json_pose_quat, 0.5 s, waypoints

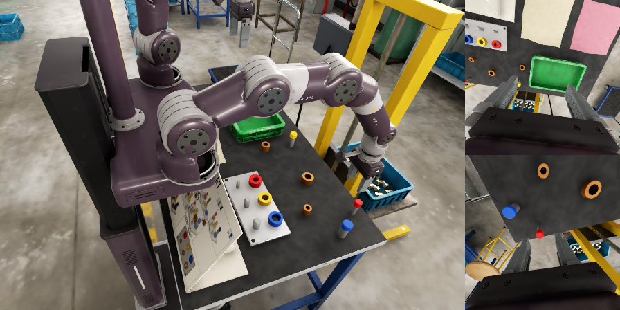R 601 -206 975, 10 -1 -100, 6 100 0, 48. L 358 315 1258, 0 0 -100, 0 100 0, 94. Base. Camera -13 -615 1660, 27 66 -70, 94 -33 5
{"right": {"position": [0.601, -0.206, 0.975], "rotation": [0.049, 0.032, 0.998, -0.001], "gripper": 0.048}, "left": {"position": [0.358, 0.315, 1.258], "rotation": [0.001, 0.000, -1.000, 0.000], "gripper": 0.094}, "base": [0.000, 0.000, 0.000]}

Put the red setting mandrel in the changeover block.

{"right": {"position": [0.644, -0.224, 0.913], "rotation": [0.176, 0.037, 0.984, -0.008]}}
